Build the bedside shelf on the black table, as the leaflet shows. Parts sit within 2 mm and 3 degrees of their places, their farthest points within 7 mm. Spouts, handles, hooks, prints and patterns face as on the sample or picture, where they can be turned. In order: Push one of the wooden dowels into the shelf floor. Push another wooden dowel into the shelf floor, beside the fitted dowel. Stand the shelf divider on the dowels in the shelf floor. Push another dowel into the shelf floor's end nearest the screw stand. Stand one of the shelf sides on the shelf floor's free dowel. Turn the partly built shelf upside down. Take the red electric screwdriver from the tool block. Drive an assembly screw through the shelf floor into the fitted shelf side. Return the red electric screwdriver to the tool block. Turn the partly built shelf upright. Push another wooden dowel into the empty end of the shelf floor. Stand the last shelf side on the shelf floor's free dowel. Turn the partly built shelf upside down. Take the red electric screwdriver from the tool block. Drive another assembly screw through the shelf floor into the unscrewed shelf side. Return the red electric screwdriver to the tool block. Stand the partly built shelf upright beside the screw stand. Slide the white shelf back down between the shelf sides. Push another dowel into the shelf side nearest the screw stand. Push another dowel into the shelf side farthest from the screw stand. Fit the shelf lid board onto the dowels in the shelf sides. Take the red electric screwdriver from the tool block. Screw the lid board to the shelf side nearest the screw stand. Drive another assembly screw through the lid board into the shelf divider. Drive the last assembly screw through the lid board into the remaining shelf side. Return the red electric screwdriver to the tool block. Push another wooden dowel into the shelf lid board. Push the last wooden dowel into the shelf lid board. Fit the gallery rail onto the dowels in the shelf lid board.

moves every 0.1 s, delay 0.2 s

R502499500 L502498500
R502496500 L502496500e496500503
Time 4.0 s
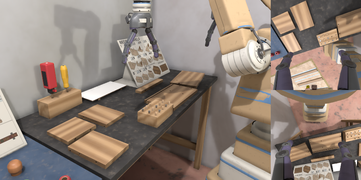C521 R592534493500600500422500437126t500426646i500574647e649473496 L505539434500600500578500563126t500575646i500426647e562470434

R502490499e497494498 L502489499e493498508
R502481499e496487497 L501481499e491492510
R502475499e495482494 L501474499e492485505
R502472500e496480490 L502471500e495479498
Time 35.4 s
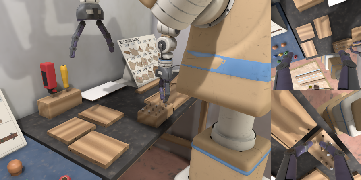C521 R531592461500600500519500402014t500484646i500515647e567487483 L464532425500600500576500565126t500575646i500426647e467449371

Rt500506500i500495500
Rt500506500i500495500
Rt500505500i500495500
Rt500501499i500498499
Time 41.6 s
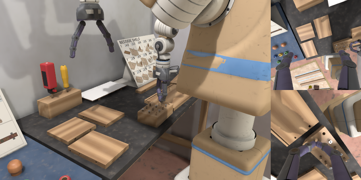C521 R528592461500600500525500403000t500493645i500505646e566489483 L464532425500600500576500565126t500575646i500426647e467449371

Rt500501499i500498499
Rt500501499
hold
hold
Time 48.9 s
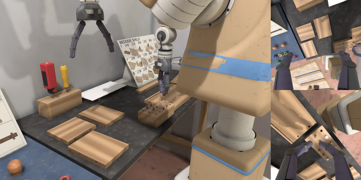C521 R529582460500600500521500402017t500483646i500516646e568482484 L464532425500600500576500565126t500575646i500426647e467449371

R503496499500503500500
R504495498500504501500
R504496498500503501500
R503497499500502500500
hold
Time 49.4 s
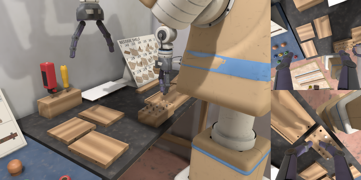C521 R530581460500600500517500401017t500483646i500516646e569481485 L464532425500600500576500565126t500575646i500426647e467449371

hold
R502503500
R502508500
R502513500
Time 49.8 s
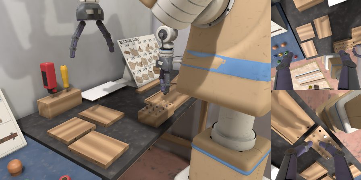C521 R530581460500600500516500401017t500483646i500516646e568482485 L464532425500600500576500565126t500575646i500426647e467449371

R502516499
R502518499500501500500
R502517499
R502511500
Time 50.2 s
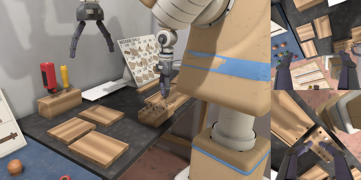C521 R531587459500600500516500401017t500483646i500516646e567487484 L464532425500600500576500565126t500575646i500426647e467449371

R502506500t500505500i500496500
hold
R501501500t500505500i500496500
Rt500499500i500495500
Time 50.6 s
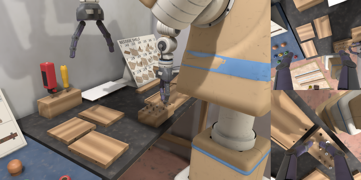C521 R531592460500600500515500401014t500485646i500515646e567490484 L464532425500600500576500565126t500575646i500426647e467449371

hold
Ri500495500
Ri500495500
Ri500495500
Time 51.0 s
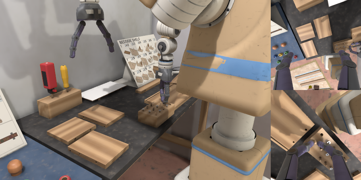C521 R531592460500600500515500401008t500485646i500510646e567490484 L464532425500600500576500565126t500575646i500426647e467449371

Rt500503499i500498499
Rt500503500i500498500
Rt500506500i500498500
Rt500503499i500496499
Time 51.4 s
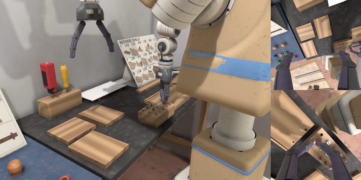C521 R531592460500600500515500401004t500485646i500506646e567490484 L464532425500600500576500565126t500575646i500426647e467449371

Rt500503498i500493497
hold
Rt500504499i500493498
Ri500495498
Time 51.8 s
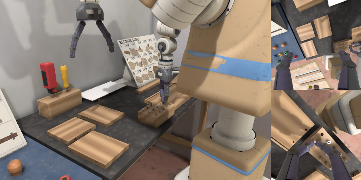C521 R531592460500600500515500401000t500488646i500503646e567490484 L464532425500600500576500565126t500575646i500426647e467449371

Ri500497499
Ri500497499
Rt500503499
hold
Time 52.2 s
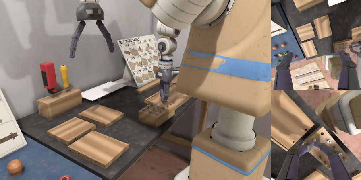C521 R531592459500600500515500401000t500489646i500501645e567490484 L464532425500600500576500565126t500575646i500426647e467449371

R502496500t500502499i500499499
R502493499t500498500i500506500
R501488499t500494500i500513500
R501483500i500513501
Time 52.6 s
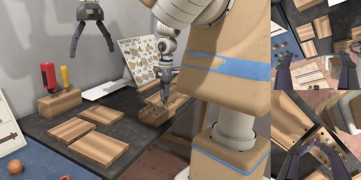C521 R531592460500600500515500401000t500489646i500502646e567489484 L464532425500600500576500565126t500575646i500426647e467449371

R501481500t500496500i500510501
R502482500
R502486500
R501491500
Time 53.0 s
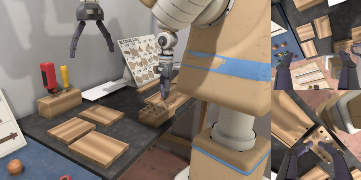C521 R531585459500600500515500401015t500484646i500515647e568484485 L464532425500600500576500565126t500575646i500426647e467449371

hold
R501498499
hold
hold
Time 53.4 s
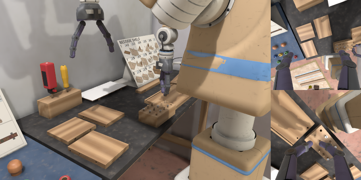C521 R531582459500600500515500401017t500483646i500516647e568483485 L464532425500600500576500565126t500575646i500426647e467449371

R503501501
R504505502
R505509502
R506512502
R505513502
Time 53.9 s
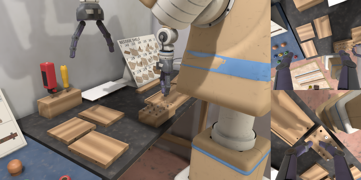C521 R531584460500600500515500401017t500483646i500516647e569485486 L464532425500600500576500565126t500575646i500426647e467449371

R504513501500500501500e499506500
R503511501e499506499
R502508500
R501504500
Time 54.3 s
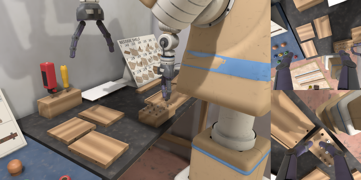C521 R533590461500600500515500401017t500483646i500516647e568488486 L464532425500600500576500565126t500575646i500426647e467449371

R501501500
hold
hold
R502499499
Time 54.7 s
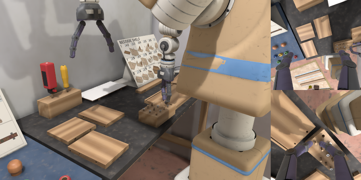C521 R533592461500600500515500401017t500483646i500516647e568489486 L464532425500600500576500565126t500575646i500426647e467449371

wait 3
Rt500504500i500495500
hold
Rt500504500i500495500
Rt500504500i500494500
Rt500504500i500494500
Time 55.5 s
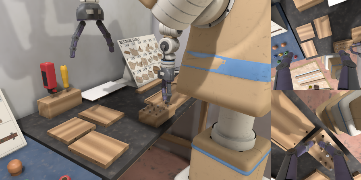C521 R533592461500600500515500401010t500487646i500513647e568489486 L464532425500600500576500565126t500575646i500426647e467449371

Rt500504500i500494500
Rt500502499i500496498
Rt500505497i500491495
hold
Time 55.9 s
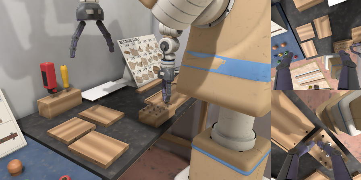C521 R533592461500600500515500401004t500489647i500510648e568489486 L464532425500600500576500565126t500575646i500426647e467449371

R501499500t500507497i500490496
hold
hold
hold
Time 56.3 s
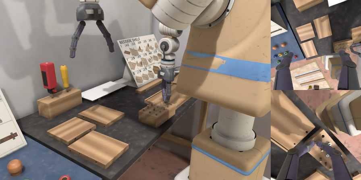C521 R533592461500600500515500401003t500489646i500509647e568489486 L464532425500600500576500565126t500575646i500426647e467449371

hold
hold
hold
hold
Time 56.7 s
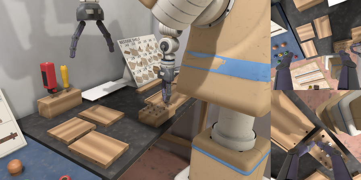C521 R533592461500600500515500401003t500490646i500509647e568489486 L464532425500600500576500565126t500575646i500426647e467449371

hold
hold
hold
hold
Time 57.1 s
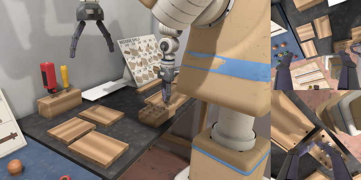C521 R533592461500600500515500401003t500490646i500509647e568489486 L464532425500600500576500565126t500575646i500426647e467449371

hold
R502497500
R502494500
R501490500
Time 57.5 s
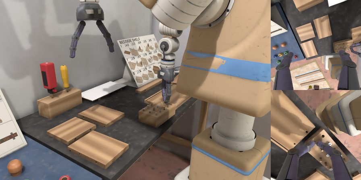C521 R533592461500600500515500401003t500490646i500509647e568489486 L464532425500600500576500565126t500575646i500426647e467449371

R502486501
R506484507
R511483514
R517486525
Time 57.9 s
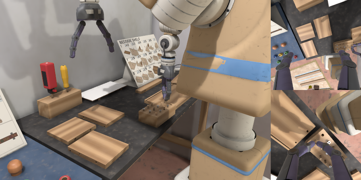C521 R533588461500600500515500401003t500490646i500509647e570485487 L464532425500600500576500565126t500575646i500426647e467449371

R523491535
R528497544
R532500550e536494527
R533502552
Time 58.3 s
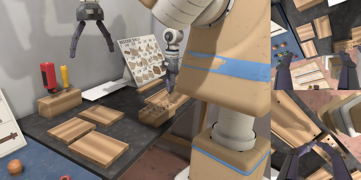C521 R542583476499600500515500401003t500490646i500509647e581481497 L464532425500600500576500565126t500575646i500426647e467449371

R533503551
R530507546e534511519
R527510541e529515515
R521513530e522518511
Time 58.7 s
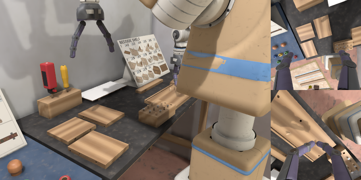C521 R553585495499600499515500401003t500490646i500509647e597482507 L464532425500600500576500565126t500575646i500426647e467449371

R514513520501500500500e514519507
R508510510
R504507503
hold
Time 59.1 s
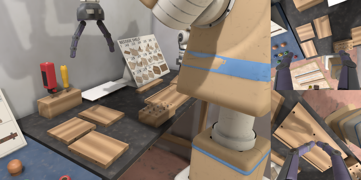C521 R561591507500600500515500401003t500490646i500509647e605488511 L464532426500600500576500565126t500575646i500426647e467449371

hold
hold
hold
hold
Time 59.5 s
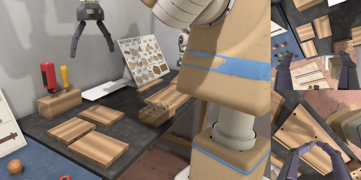C521 R561592507500600500515500401003t500490646i500509647e604489511 L464532425500600500576500565126t500575646i500426647e467449371

R500498499
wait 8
R501500499500500499500
R501501499
R502502499499500498500
R503503499499500498500
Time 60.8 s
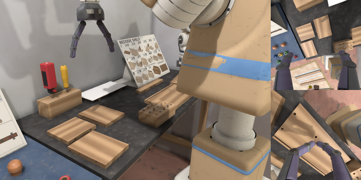C521 R561593507501600500515500401003t500490646i500509647e604489511 L464532425500600500576500565126t500575646i500426647e467449371

R504504499499500497500
R504505499
R502504499500500499500
R501504499500500499500
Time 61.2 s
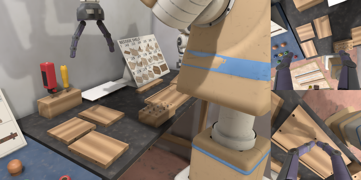C521 R562595507504600499515498401003t500490646i500509647e602490510 L464532425500600500576500565126t500575646i500426647e467449371

R501503499
R501503499
hold
R500500499
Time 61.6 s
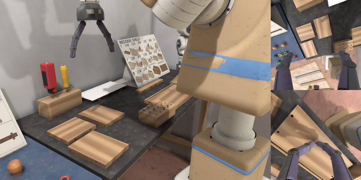C521 R563597507505600498515498401003t500490646i500509647e601492510 L464532425500600500576500565126t500575646i500426647e467449371

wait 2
R500499499t500503499i500495498
Rt500501500i500499500
R500498499t500498500i500502500
Rt500496500i500504500
R500497500t500492500i500509500
R500497500500500501500t500492500i500509499
R501495499501500502500t500496500i500506499
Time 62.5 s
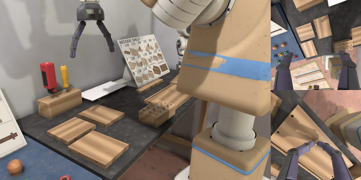C521 R563597507505600498515498401009t500486646i500512647e601492510 L464532425500600500576500565126t500575646i500426647e467449371

R501494499501500502500i500502500
R501492501501500503500t500501500
R500491504501500503500
R500492506
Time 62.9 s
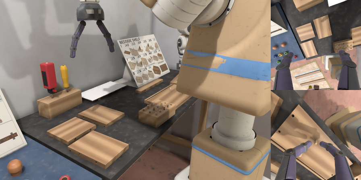C521 R562595507503600499515499401021t500481646i500519647e604490511 L464532425500600500576500565126t500575646i500426647e467449371

R500495507500500501500
R500497506
R500498504
R500498502
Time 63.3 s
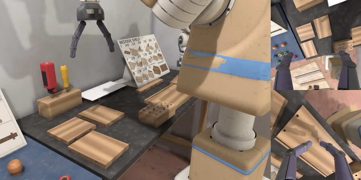C521 R562593510500600500515500401021t500481646i500518647e605489511 L464532425500600500576500565126t500575646i500426647e467449371

hold
hold
R501500499
R501501499
R501503499
